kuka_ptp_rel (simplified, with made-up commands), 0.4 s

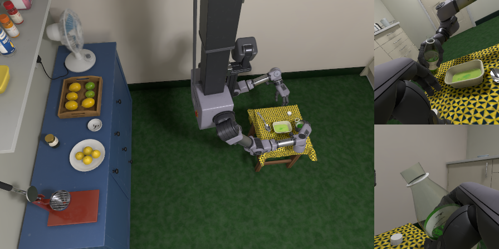R joints 32 1 60 75 -55 -43, 656 -63 546, 12 76 -64, 81 30 51, 26, tips 15 22 123, 22 62 123, 5 64 125, -13 73 121, -35 78 110. L joints 30 2 82 50 -92 -55, 578 128 570, 0 -26 -97, -38 89 -24, 50, tips 15 -14 125, 23 -79 126, 5 -79 125, -11 -40 66, -27 -38 59. Torso joints 145. Base. Camera -301 -901 2291, 9 49 -87, 98 -20 -1

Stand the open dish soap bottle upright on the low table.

R: PTP_REL {A1 -0.77, A2 0.98, A3 2.39, A4 -3.54, A5 0.76, A6 19.87}
R: GRIP(10.8)
L: GRIP(49.8)
